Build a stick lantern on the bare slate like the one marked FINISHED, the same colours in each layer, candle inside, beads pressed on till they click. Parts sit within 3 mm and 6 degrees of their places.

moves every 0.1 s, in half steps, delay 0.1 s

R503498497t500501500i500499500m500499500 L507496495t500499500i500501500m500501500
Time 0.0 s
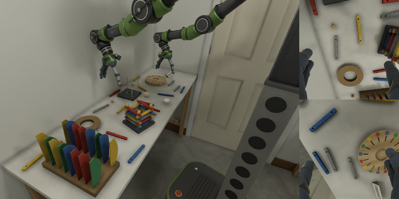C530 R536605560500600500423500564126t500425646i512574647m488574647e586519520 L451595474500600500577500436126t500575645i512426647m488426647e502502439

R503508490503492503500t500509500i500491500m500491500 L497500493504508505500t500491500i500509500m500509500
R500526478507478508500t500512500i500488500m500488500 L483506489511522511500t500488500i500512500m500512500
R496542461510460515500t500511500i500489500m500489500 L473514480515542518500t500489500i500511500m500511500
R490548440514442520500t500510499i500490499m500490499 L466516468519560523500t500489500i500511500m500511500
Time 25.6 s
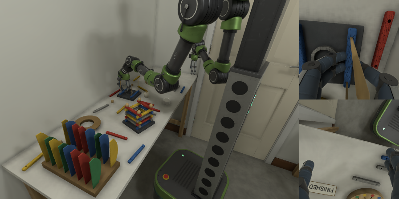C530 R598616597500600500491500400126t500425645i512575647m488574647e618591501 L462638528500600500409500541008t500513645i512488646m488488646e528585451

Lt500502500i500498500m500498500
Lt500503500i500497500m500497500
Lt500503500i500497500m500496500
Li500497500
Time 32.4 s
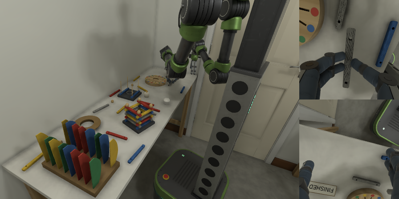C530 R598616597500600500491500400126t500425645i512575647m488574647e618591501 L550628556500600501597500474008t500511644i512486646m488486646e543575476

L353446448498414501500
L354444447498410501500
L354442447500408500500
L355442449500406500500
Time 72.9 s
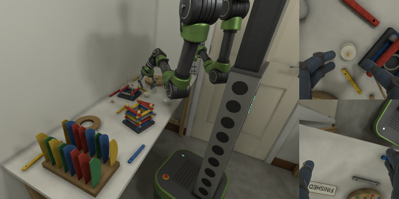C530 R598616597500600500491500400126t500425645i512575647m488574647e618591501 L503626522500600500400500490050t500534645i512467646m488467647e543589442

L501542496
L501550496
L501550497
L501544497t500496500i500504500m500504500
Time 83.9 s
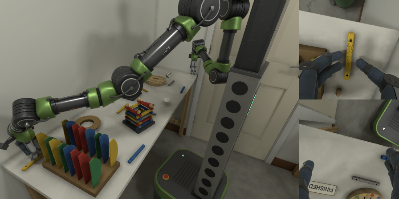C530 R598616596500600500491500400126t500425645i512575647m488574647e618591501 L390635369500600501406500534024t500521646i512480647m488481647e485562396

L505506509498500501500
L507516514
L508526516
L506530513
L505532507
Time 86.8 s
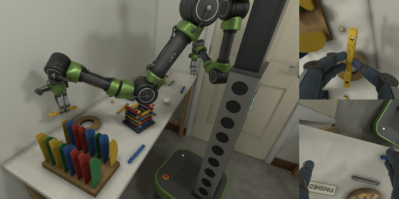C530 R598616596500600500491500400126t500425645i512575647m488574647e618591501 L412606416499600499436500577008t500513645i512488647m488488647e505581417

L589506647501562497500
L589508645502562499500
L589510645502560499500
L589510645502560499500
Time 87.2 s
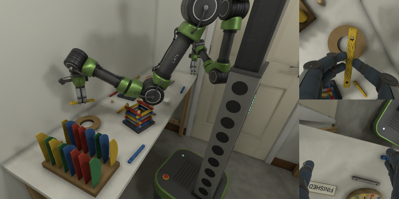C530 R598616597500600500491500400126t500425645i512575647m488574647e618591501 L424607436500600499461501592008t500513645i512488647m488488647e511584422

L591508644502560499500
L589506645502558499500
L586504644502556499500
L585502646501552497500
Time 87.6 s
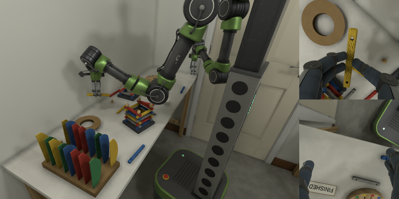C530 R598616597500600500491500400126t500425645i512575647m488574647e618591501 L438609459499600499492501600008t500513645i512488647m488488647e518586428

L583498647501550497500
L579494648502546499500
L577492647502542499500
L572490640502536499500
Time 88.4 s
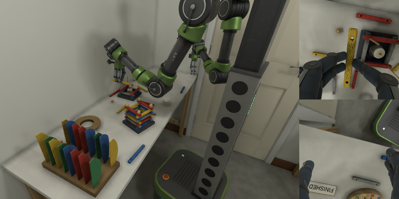C530 R598616597500600500491500400126t500425645i512575647m488574647e618591501 L461608504499600499537501593008t500513645i512488647m488488647e520585442

hold
hold
hold
hold
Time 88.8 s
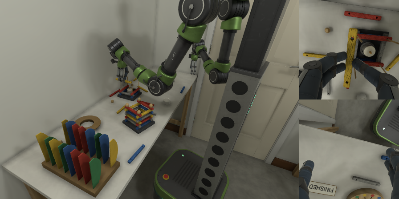C530 R598616597500600500491500400126t500425645i512575647m488574647e618591501 L464609510500600500540501592008t500513645i512488647m488488647e520585445

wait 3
L501500497
hold
hold
L508500506
L518502515
L524504519
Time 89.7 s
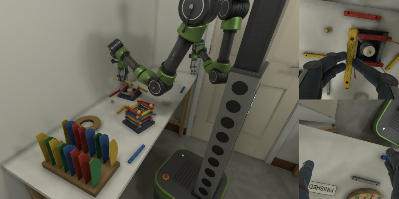C530 R598616597500600500491500400126t500425645i512575647m488574647e618591501 L464609510500600500540500592008t500513645i512488647m488488647e520585444

L524506519
L517508513
L511510507
L504514501t500481491m500517492
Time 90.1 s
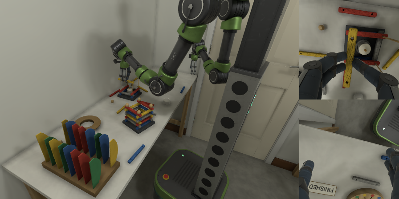C530 R598616597500600500491500400126t500425645i512575647m488574647e618591501 L467610513500600500540500592008t500513645i512488647m488488647e522585445

L502522499
L501542497
L501564497
L501582497
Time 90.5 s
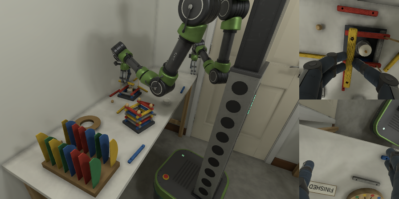C530 R598616597500600500491500400126t500425645i512575647m488574647e618591501 L468615513500600500540500592008t500513645i512488647m488488646e523586444

L501586497
L501568497
L501546497
hold
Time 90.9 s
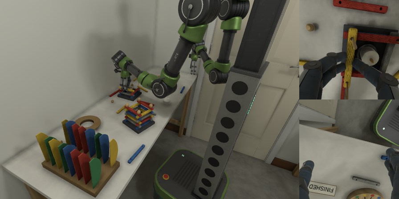C530 R598616597500600500491500400126t500425645i512575647m488574647e618591501 L468627513500600500540500592008t500513645i512488647m488488646e525587442

hold
hold
hold
Lt500486494i500513494m500513495
L502500499t500495498i500505498m500504498
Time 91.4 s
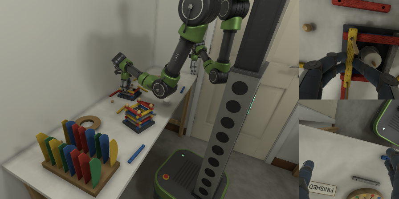C530 R598616597500600500491500400126t500425645i512575647m488574647e618591501 L468629513500600500540500592008t500513645i512488647m488488646e526587442

Lt500501500i500499500m500499500
Lt500502500i500498500m500498500
Lt500503500i500497500m500497500
Lt500504500i500496500m500496500
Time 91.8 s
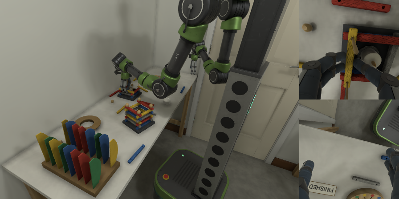C530 R598616597500600500491500400126t500425645i512575647m488574647e618591501 L468629513500600500540500592013t500516645i512486647m488486647e526587442

Lt500505500i500494500m500495500
Lt500502500i500496500
L499494498
L500474500
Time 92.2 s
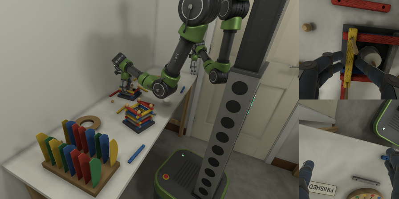C530 R598616597500600500491500400126t500425645i512575647m488574647e618591501 L468630513500600500540500592022t500520645i512481647m488482647e526587442

L504452505t500504500i500496499m500496500
L515442531500504500500i500496500
L527444560500510500500
L548464595500522500500
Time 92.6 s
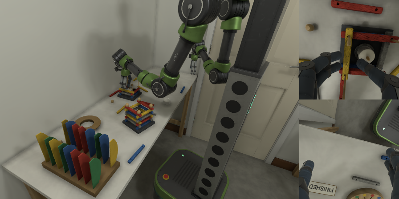C530 R598616597500600500491500400126t500425645i512575647m488574647e618591501 L469623516500600500541500591028t500523645i512478647m488478647e525586443

L566486621500536500500i500499500
L585506634500546500500
L597522633502552499500
L599540620502550499500
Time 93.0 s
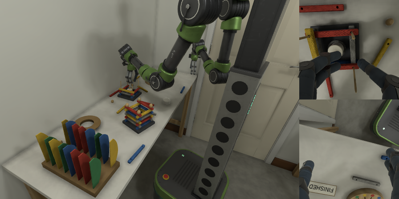C530 R598616597500600500491500400126t500425645i512575647m488574647e618591501 L479621535499600499557501582030t500524645i512477647m488477647e522583453

L592556601502544499500
L567566570502530499500
L542566541
L521548518
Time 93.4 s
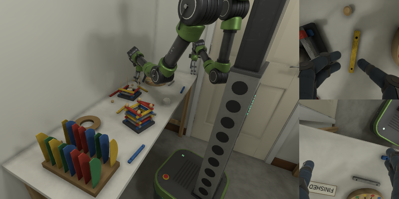C530 R598616597500600500491500400126t500425645i512575647m488574647e618591501 L492630550500600499574501567030t500524645i512477647m488477647e523579464

L508526506
hold
hold
hold
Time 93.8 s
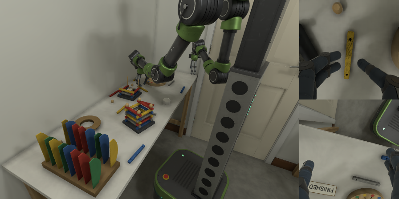C530 R598616597500600500491500400126t500425645i512575647m488574647e618591501 L494635552500600500575500566030t500524645i512477647m488477647e524578465

hold
L504508492
L507518489
L509528488
L506532492
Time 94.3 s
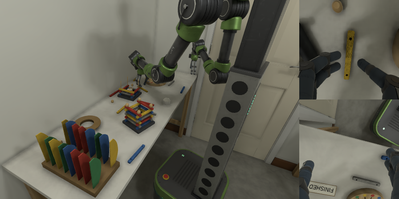C530 R598616597500600500491500400126t500425645i512575647m488574647e618591501 L494636551500600500575500566030t500524645i512477647m488477647e524579465

L502532495
L501528496
L501520497
L501510497
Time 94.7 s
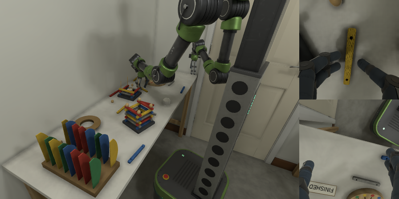C530 R598616597500600500491500400126t500425645i512575647m488574647e618591501 L495641551500600500575500566030t500524645i512477647m488477647e524579464

hold
Lt500497500i500505500m500504500
Lt500496500m500505500
Lt500496500i500505500m500505500
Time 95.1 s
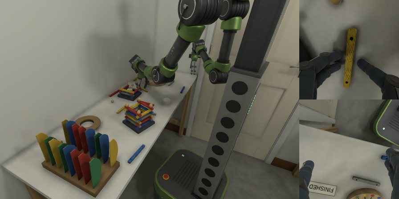C530 R598616597500600500491500400126t500425645i512575647m488574647e618591501 L495642551500600500575500566027t500523645i512479647m488479647e524579464

Lt500496500i500505500m500505500
Lt500496500i500505500m500505500
Lt500496500i500505500m500505500
Lt500496500i500505500m500505500
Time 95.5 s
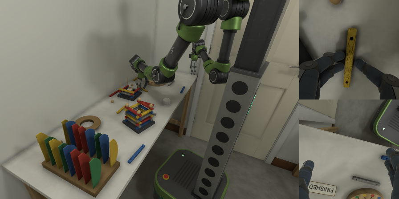C530 R598616597500600500491500400126t500425645i512575647m488574647e618591501 L495642550500600500575500566016t500518645i512484647m488485647e524579464

Lt500496500i500505500m500505500
Lt500501500i500506500m500505500
Lt500497499i500503499m500503499
Lt500488495i500509496m500509496
Lt500480491i500513494m500513494
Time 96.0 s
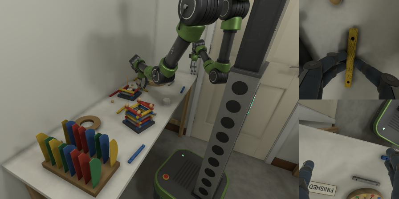C530 R598616597500600500491500400126t500425645i512575647m488574647e618591501 L495642550500600500575500566012t500517646i512488647m488488647e524579464

L499496498t500479490i500515493m500515493
L499478498m500516493
L496456495500498500500i500516493
L488430489500492500500
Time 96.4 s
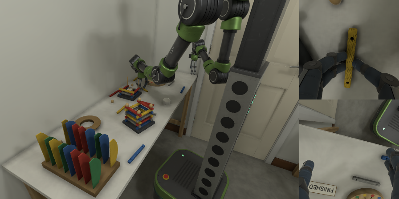C530 R598616597500600500491500400126t500425645i512575647m488574647e618591501 L495642550500600500575500566008t500514644i512488647m488489646e524579464

L474410481500484500500
L460392471500472500500
L449380463500462500500
L440376449500454500500
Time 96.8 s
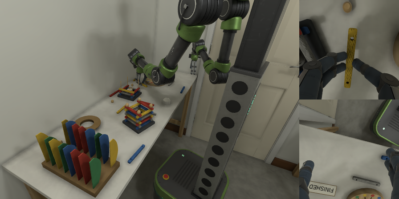C530 R598616597500600500491500400126t500425645i512575647m488574647e618591501 L491629548500600500570500571008t500514644i512489647m488489646e524580462

L432382439499450498500
L428406428499456498500
L429436425500464500500
L443474433500476500500
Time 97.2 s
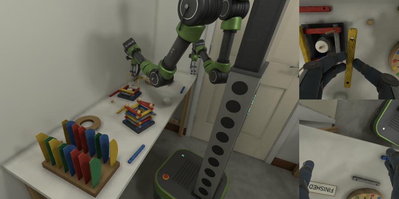C530 R598616597500600500491500400126t500425645i512575647m488574647e618591501 L481611540500600500550500587008t500514644i512489647m488489646e521581458

L459502449498486501500
L474512469
hold
L495504493
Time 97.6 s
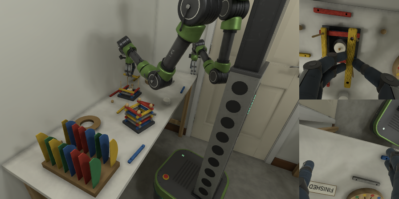C530 R598616597500600500491500400126t500425645i512575647m488574647e618591501 L473609531500600500540500591008t500514644i512489647m488489646e520582454

hold
hold
hold
L511500507
L522500514
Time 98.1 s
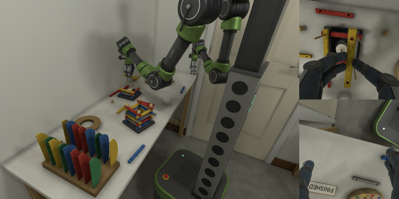C530 R598616597500600500491500400126t500425645i512575647m488574647e618591501 L472609531500600500540500592008t500514644i512489647m488489646e520582454

L527504518
L527506516500502500500
L518508510
L510510505
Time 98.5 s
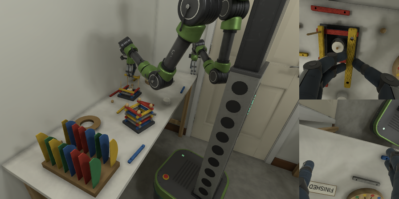C530 R598616597500600500491500400126t500425645i512575647m488574647e618591501 L476610533500600500541500591008t500514644i512489647m488489646e521582455

L504516501
L502524499
L501544497
L501564497
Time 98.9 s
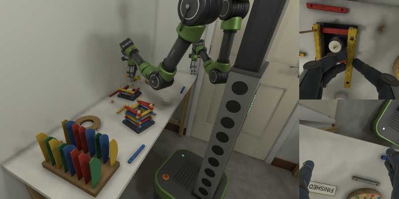C530 R598616597500600500491500400126t500425645i512575647m488574647e618591501 L477612534500600499541500591008t500514644i512489647m488489646e522582455

L501580497
L499584498
L499568498
L501546497t500482492i500516492m500516492
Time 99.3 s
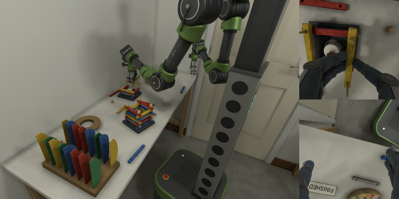C530 R598616597500600500491500400126t500425645i512575647m488574647e618591501 L477624534500600499541501591008t500514644i512489647m488489646e523583453

L501524497
hold
hold
hold
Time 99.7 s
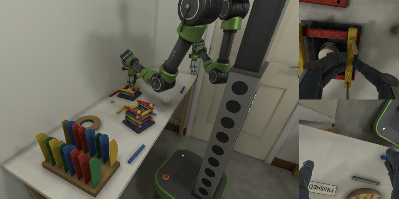C530 R598616597500600500491500400126t500425645i512575647m488574647e618591501 L477630534500600499541500591008t500514644i512489646m488489646e524584452

Lt500486494i500512495m500512495
Lt500495498i500504498m500504498
Lt500501500i500499500m500499500
Lt500502500i500498500m500498500
Lt500503500i500497500m500497500
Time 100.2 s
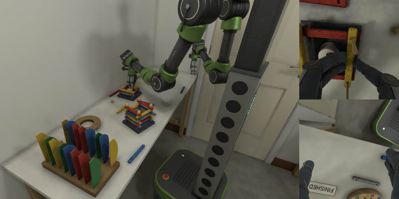C530 R598616597500600500491500400126t500425645i512575647m488574647e618591501 L477630534500600500541500591011t500516645i512487646m488487646e524584452

Lt500503500i500497500m500497500
hold
Lt500501500i500496500m500496500
R498498494 L501494497
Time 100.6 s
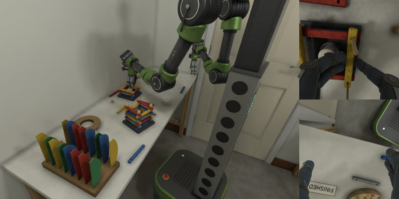C530 R598616597500600500491500400126t500425645i512575647m488574647e618591501 L477630534500600499541500591017t500519645i512485646m488485646e524584452

R483500481 L501474497t500501500
R465500459 L499448492t500505501i500495500m500494500
R438502433500496500500 L493426468t500513501i500487500m500487500
R419504407498492501500 L488414436503498501500t500521500i500479500m500479500
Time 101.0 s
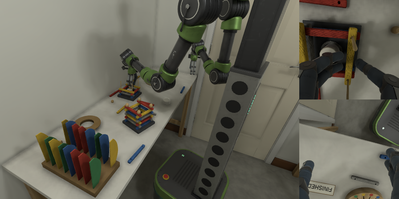C530 R596616595500600500491500400126t500425645i512575647m488574647e619591500 L477627534500600500541500591022t500520645i512481646m488481646e524584452

R404508389498484501500 L488416398503498503500t500525500i500474500m500475500
R396510377498476501500 L488422369504496505500t500527500i500473500m500473500
R394514372497468503500 L492438348504494505500t500527500i500472500m500472500
R395516369497462503500 L492454338504494505500t500527500i500472500m500472500
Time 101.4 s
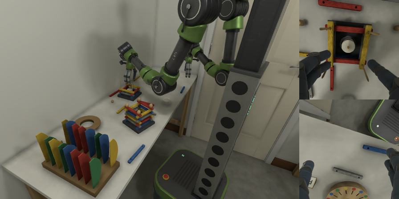C530 R582617579500600500498500400126t500425645i512575647m488574647e627589494 L475614521498600502540499592076t500547646i512454647m488454647e526586446

R396518367495458504500 L490472332505494507500t500517500i500482500m500482500
R400520365495454504500 L488486331503494508500t500510499i500490499m500490499
R401522363495450504500 L485500329503492508500
R403524362495448504500 L481510331503492508500
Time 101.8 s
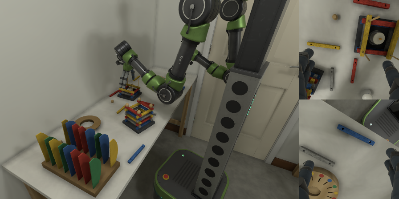C530 R565620559500600499519499402126t500425645i512575647m488574647e637588496 L473608495495600505537498593126t500573646i512427647m488427647e533590433

R404524360494446506500 L480520340504494505500
R406524359494446506500 L479530355502496506500
R406522357494444506500 L483538385501498504500
R408520356494444506500 L488542417
